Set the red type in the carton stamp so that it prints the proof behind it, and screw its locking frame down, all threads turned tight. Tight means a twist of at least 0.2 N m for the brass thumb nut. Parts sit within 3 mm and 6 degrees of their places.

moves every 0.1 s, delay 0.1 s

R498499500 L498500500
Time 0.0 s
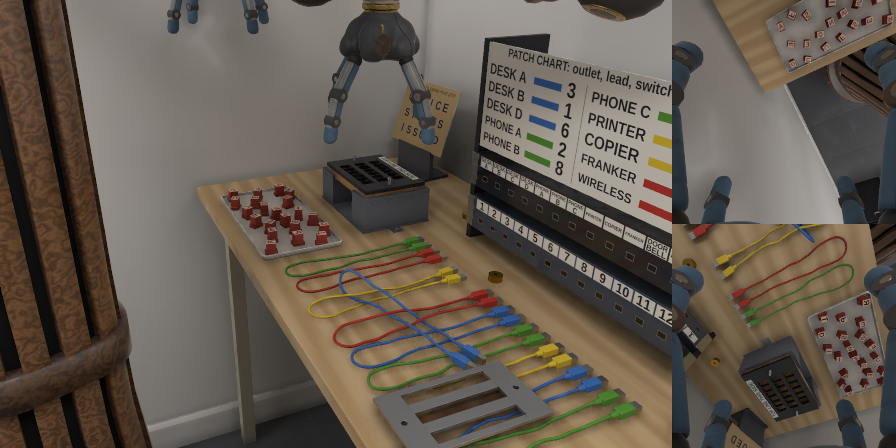C525 R518574509500600500431500573195t500390679i609500679m500609679r391500679e574509421 L440542584500600500569500427195t500610679i610500679m500390679r390500679e490513503

R501500495 L500499497500504500500
R505500487 L502498493500509500500e504493490
R512501473 L507499485500520500500e511475475
R519502458 L513503475500532500500e515456459
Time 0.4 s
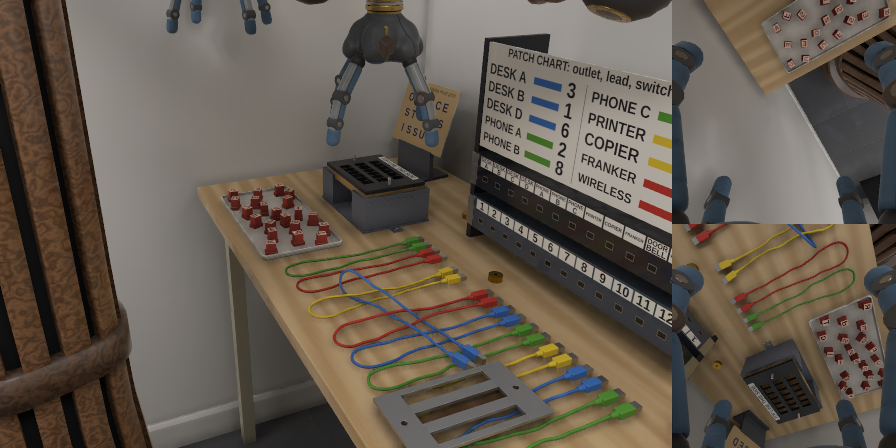C525 R520575505500600500431500573195t500390679i609500679m500609679r391500679e574509418 L441542582500600500561500421195t500610679i610500679m500390679r390500679e490512501

R524503448 L516507469500540500500e515447447
R525503445 L516510468501545500500e504468450
R524503445 L515514469500548500500e498481452
R524504446 L514518472500548501500e493490455
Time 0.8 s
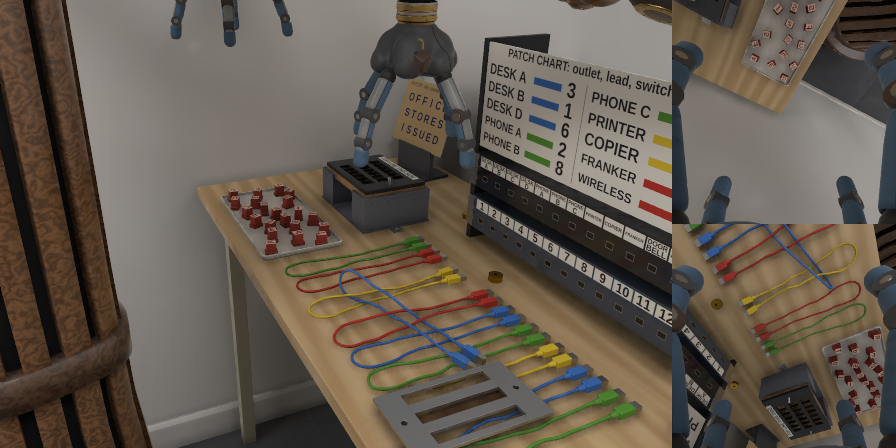C525 R531576482500600501431499573195t500390679i609500679m500609679r391500679e574506392 L449545569500600501502501400195t500610679i610500679m500390679r390500679e495495482

R525504446 L514522475500549500500e492488459
R526504445 L513525476500549500500e488500461
R526504444 L512527477500549500500e484515464
R525505444 L510529479500549501500
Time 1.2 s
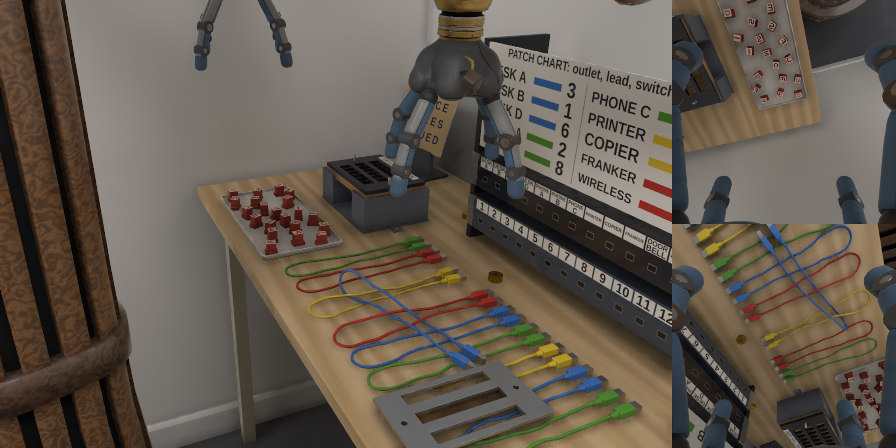C525 R542578458500600501431499573195t500390679i609500679m500609679r391500679e566500360 L455556558500600500433500425195t500610679i610500679m500390679r390500679e491492463

R525505444 L508531483500549500500
R526505445 L506533486500549500500
R525506446 L504535489499547500500
R525506447 L503536493499543500500e476535487
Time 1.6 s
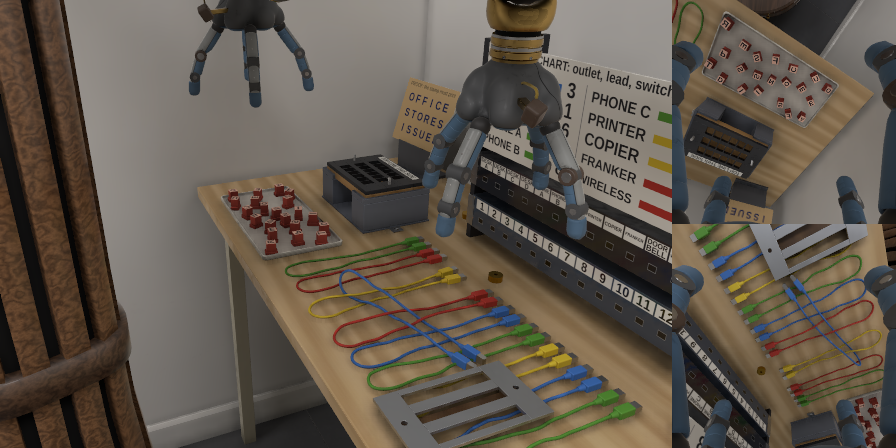C525 R554581433499600501431499573195t500390679i609500679m500609679r391500679e550490334 L459570551499600501400499492195t500610679i610500679m500390679r390500679e481507450

R522507452e473472471 L502533496500534499500e479529490
R518508460e488461484 L500527497500523499500e483522493
R513508472e498463494 L499519499500512499500
R508507484e502475499 L499512500500504499500
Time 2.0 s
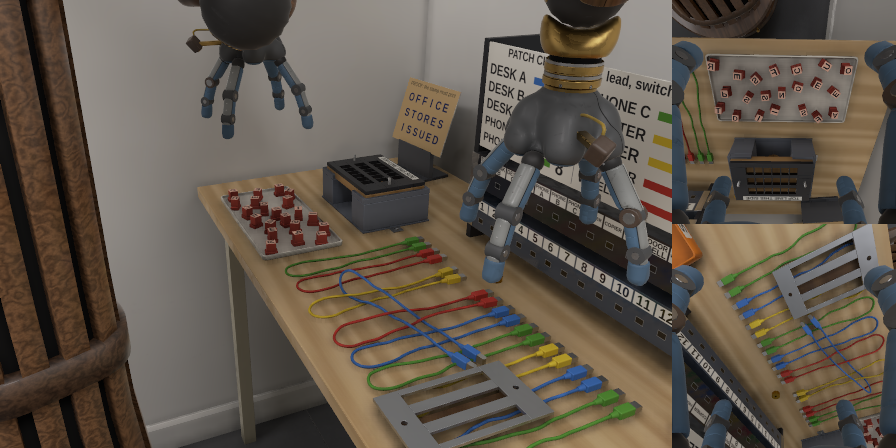C525 R564585414500600500431500573195t500390679i609500679m500609679r391500679e538478321 L460583549500600500407500537195t500610679i610500679m500390679r390500679e472521446

R502505492e503487502 L499507500
Re501497501 L499502500500500500500
hold
R498499500
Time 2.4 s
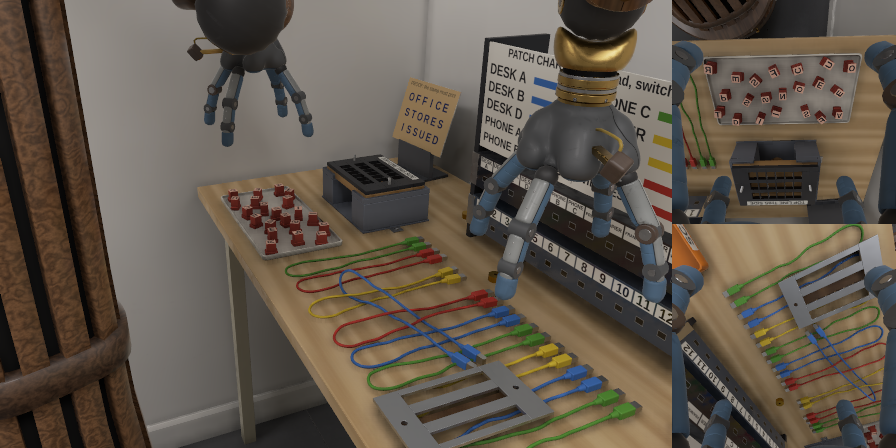C525 R565587411500600500431500573195t500390679i609500679m500609679r391500679e539470321 L461586549500600500408500539195t500610679i610500679m500390679r390500679e470522446

hold
hold
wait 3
R498498501 L497499500
hold
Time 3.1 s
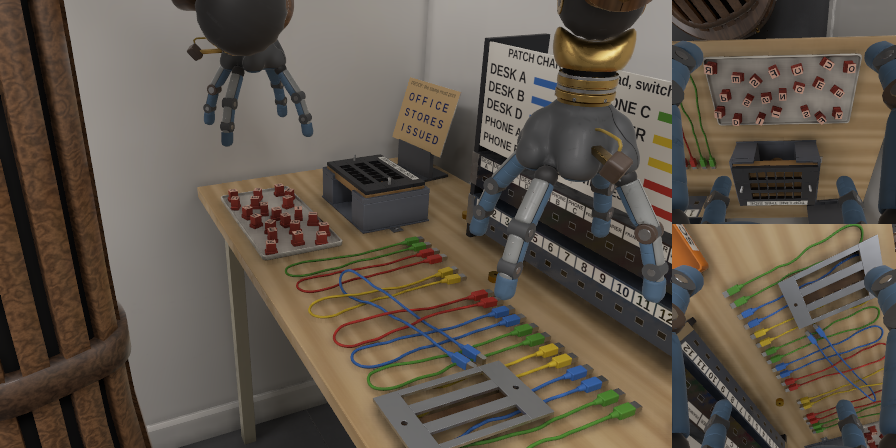C525 R565587411500600500431500573195t500390679i609500679m500609679r391500679e539471321 L460586549500600500408500538195t500610679i610500679m500390679r390500679e470522446

hold
R498499500
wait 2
Li506500498r494500498
Li516500493r484500493
Li525500487r475500487
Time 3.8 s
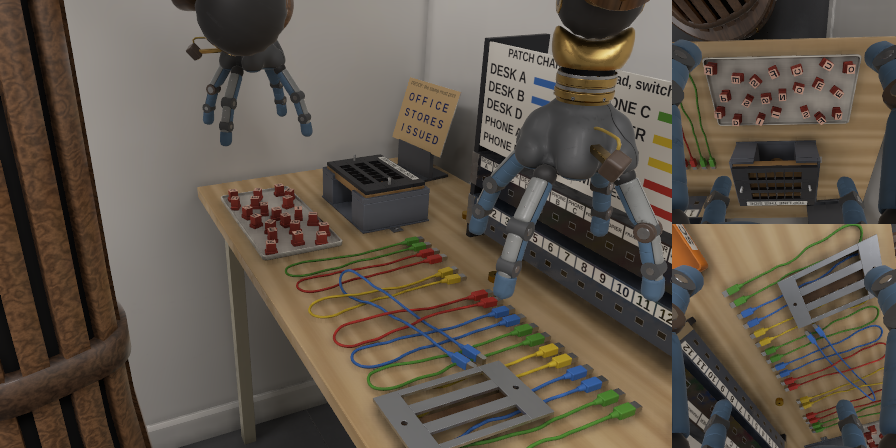C525 R565587411500600500431500573195t500390679i609500679m500609679r391500679e539471321 L460586549500600500408500538195t500610679i613500678m500390679r387500678e470522446

Li527500483r473500483
Li519500487r481500487
Li511500491r488500491
Li505500496
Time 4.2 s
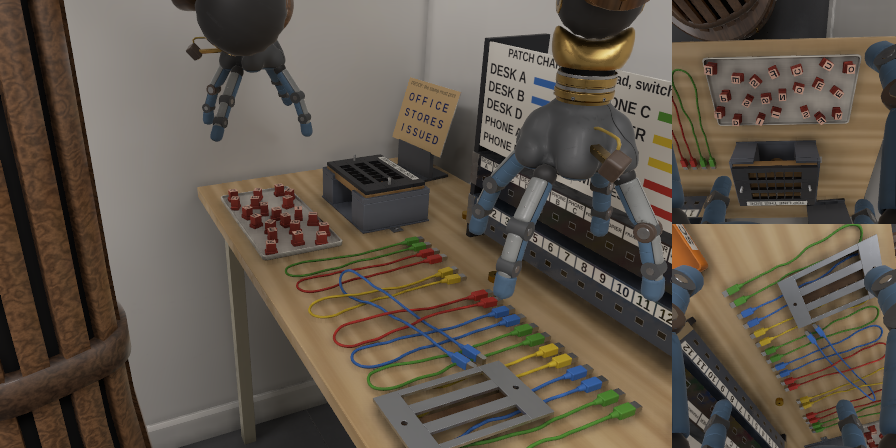C525 R565587411500600500431500573195t500390679i609500679m500609679r391500679e539471321 L460586549500600500408500538195t500610679i645500659m500390679r355500659e470522446

hold
Lt500497500m500503500
L500500503t500492500m500509500
L501501507t500488500m500512500
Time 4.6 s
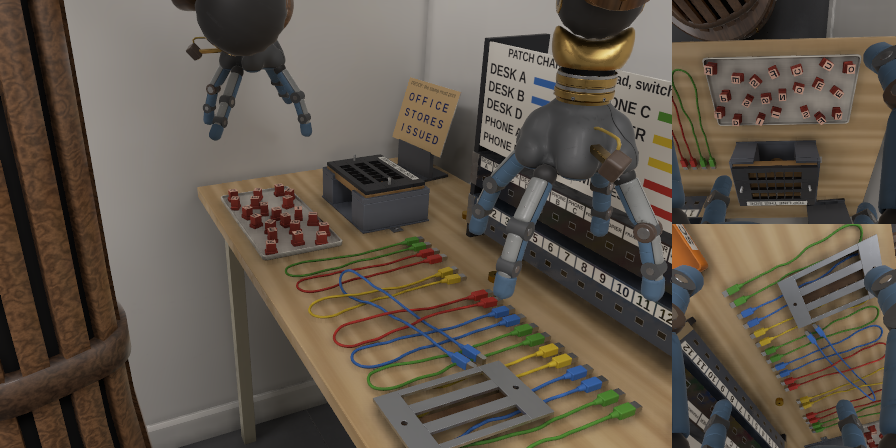C525 R565587411500600500431500573195t500390679i609500679m500609679r391500679e539471321 L460586549500600500408500538195t500607679i645500658m500393679r355500659e470522446

L503503512t500490500m500511500
L506504516t500493500m500511500
L507505519t500495500m500511500
L507506520t500495500m500511500
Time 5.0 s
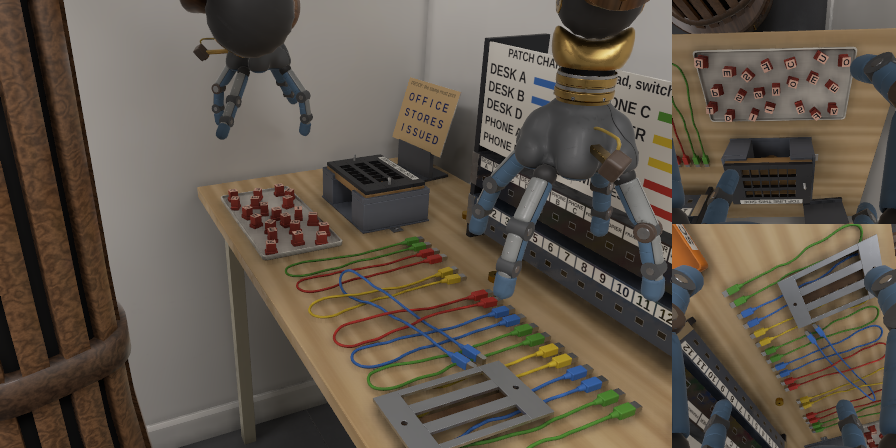C525 R565587411500600500431500573195t500390679i609500679m500609679r391500679e539471321 L463587554500600500408500538167t500595679i645500658m500408679r355500659e472524451

L507506520t500494500m500511500
L507507519t500492500m500511500
L507508518t500492500m500511500e506501516
L506509518t500492500m500512500e506501515
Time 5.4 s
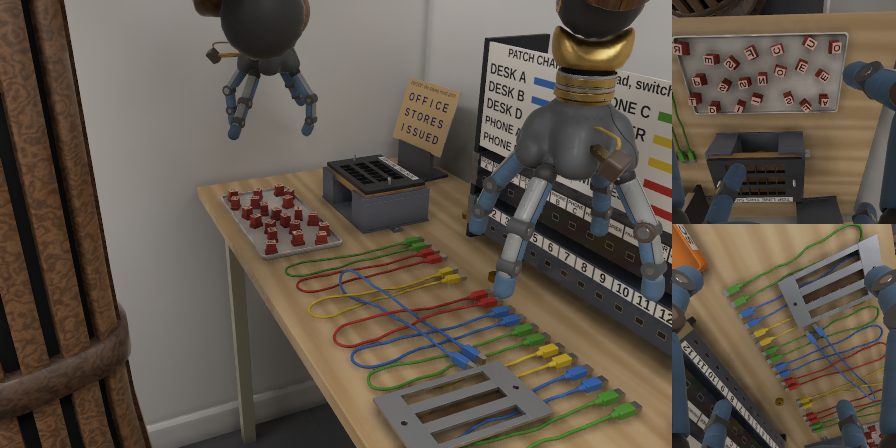C525 R565587411500600500431500573195t500390679i609500679m500609679r391500679e539471321 L467591564500600500408500538141t500584679i645500658m500423679r355500659e476526461

L506511517t500492500m500512500
L506512517t500492500m500512500
L505514515501501499500t500492500m500512500
L504515514t500492500m500512500
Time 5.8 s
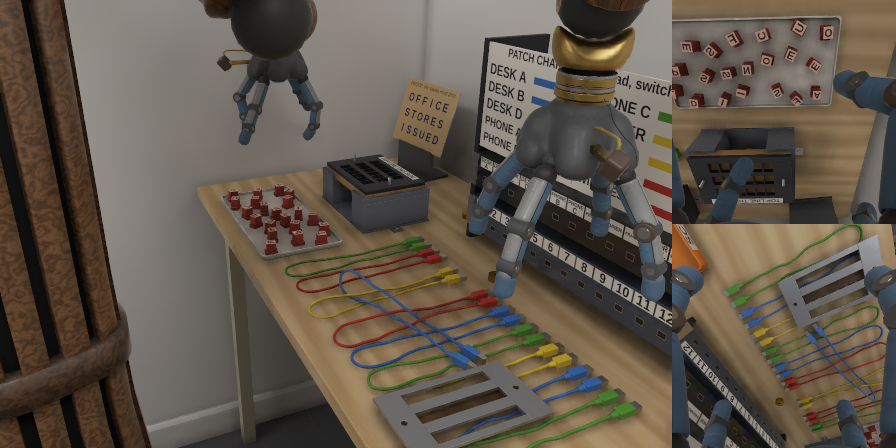C525 R565587411500600500431500573195t500390679i609500679m500609679r391500679e539471321 L470597572500600500408500539116t500574679i645500658m500438679r355500659e477528468

L504517512t500490500m500512500
L503518510t500489500m500513500
L502520508t500488500m500513500e499504507
L502520506t500488500m500513500
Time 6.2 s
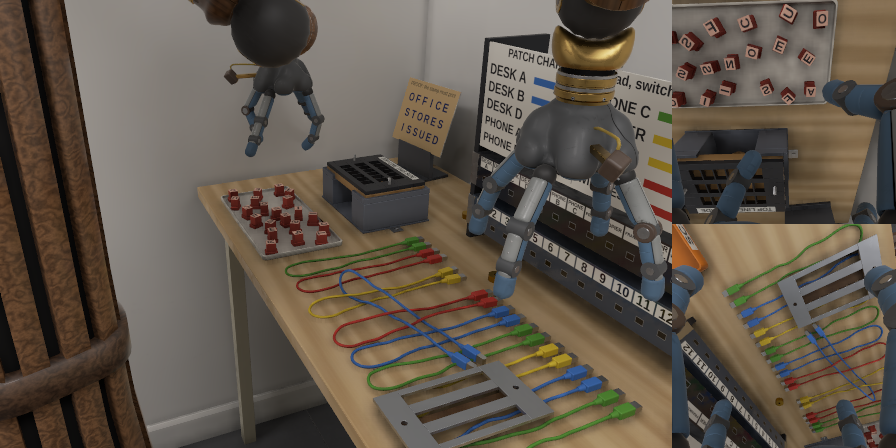C525 R565587411500600500431500573195t500390679i609500679m500609679r391500679e539471321 L472604576500600500408500539092t500563679i645500658m500451679r355500659e476531472

L501520505t500487500m500513500
L500521503500501500500t500487500m500513500
L499522502t500487499m500513499
L499522501t500487499m500514499e496506502
